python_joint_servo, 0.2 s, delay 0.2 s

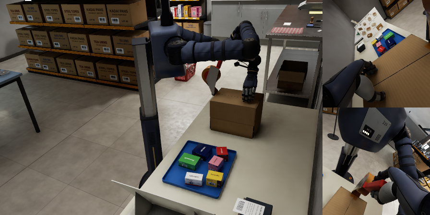R joints 95 28 -88 104 135 -78 -72, 354 -7 1217, -8 6 -100, -81 58 10, 17, tips 16 33 124, 24 66 126, 5 65 125, -10 43 56, -22 41 51. L joints 66 4 -83 62 102 -70 -74, 482 -101 993, 0 0 -100, 55 84 0, 64, tips 15 -8 125, 21 -88 125, 4 -86 125, -13 -90 122, -28 -91 108. Torso joints 858. Base. Camera -112 -1493 1786, 5 87 -49, 99 -10 -9
right.servo_j([1.650, 0.490, -1.536, 1.811, 2.358, -1.359, -1.251])
right.gripper.move(0.017)
right.move_thumb(0.016, 0.033, 0.124)
right.move_index(0.024, 0.066, 0.126)
right.move_middle(0.005, 0.065, 0.125)
right.move_ring(-0.010, 0.043, 0.056)
right.move_little(-0.022, 0.041, 0.051)
left.servo_j([1.160, 0.073, -1.445, 1.089, 1.784, -1.221, -1.283])
left.gripper.move(0.064)
left.move_thumb(0.015, -0.008, 0.125)
left.move_index(0.021, -0.088, 0.125)
left.move_middle(0.004, -0.086, 0.125)
left.move_ring(-0.013, -0.090, 0.122)
left.move_little(-0.028, -0.091, 0.108)
torso.move(0.858)
base.move(0.000, 0.000, 0.000)

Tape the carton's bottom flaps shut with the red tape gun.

right.servo_j([1.586, 0.527, -1.504, 1.686, 2.410, -1.463, -1.370])
right.gripper.move(0.002)
right.move_thumb(0.017, 0.060, 0.112)
right.move_index(0.021, 0.043, 0.118)
right.move_middle(0.005, 0.047, 0.117)
right.move_ring(-0.010, 0.044, 0.055)
right.move_little(-0.021, 0.041, 0.051)
left.servo_j([1.150, 0.067, -1.447, 1.065, 1.785, -1.222, -1.303])
left.gripper.move(0.068)
left.move_thumb(0.015, -0.005, 0.125)
left.move_middle(0.004, -0.089, 0.126)
left.move_little(-0.028, -0.091, 0.109)
